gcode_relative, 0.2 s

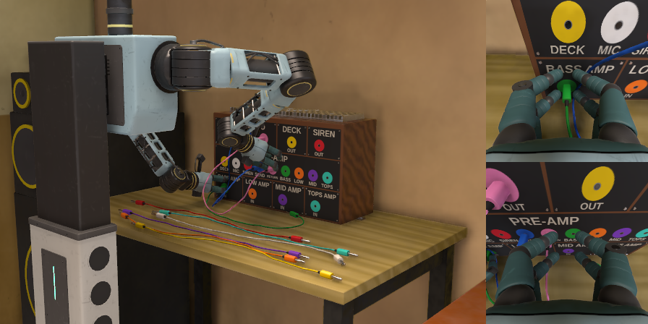R 555 -72 170, 86 0 -51, 0 -100 0, 24, tips 18 -20 131, 19 20 131, -19 20 132, -19 -20 131. L 588 176 61, 98 0 -22, 0 -100 0, 13, tips 19 15 130, 19 -14 130, -19 -17 131, -19 17 131. Base. Camera -914 -1269 511, 73 66 -18, 67 -75 0

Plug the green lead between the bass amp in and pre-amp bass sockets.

T1 G91 G1 X-2.7 Y32.3 Z2.8 A0.0 B-3.7 C0.0 S24.5
T2 G91 G1 X-4.6 Y-0.2 Z1.3 A0.0 B0.5 C0.0 S27.0
T2 M100 (thumb) 0.0 1.5 -0.1
T2 M100 (index) 0.0 -1.9 -0.5
